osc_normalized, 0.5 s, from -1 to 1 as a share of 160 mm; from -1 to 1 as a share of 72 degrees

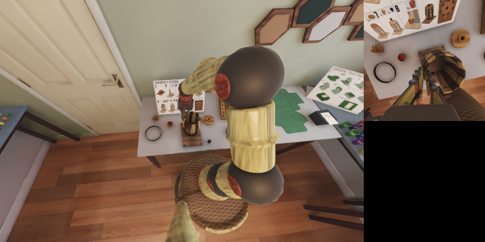R 465 36 215, 1 1 -100, -37 -93 -1, 6. Base. Camera 32 175 946, 48 -13 -87, -26 -97 0

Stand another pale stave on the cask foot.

[0.069, 0.009, 0.144, -0.001, -0.020, -0.001, 1.00, 0.000, 0.000, 0.000]
